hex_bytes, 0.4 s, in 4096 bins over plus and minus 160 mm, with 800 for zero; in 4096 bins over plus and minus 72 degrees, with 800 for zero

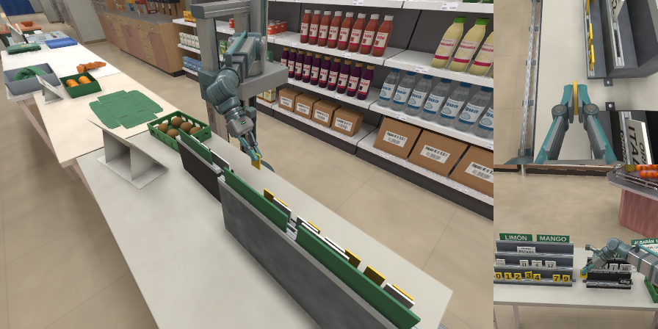R 14 450 586, 45 74 -50, -75 1 -66, 4. Camera 594, -2 64 77, 100 3 0

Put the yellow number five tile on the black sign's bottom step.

3EB8DF6127FC7FB7FDFFF
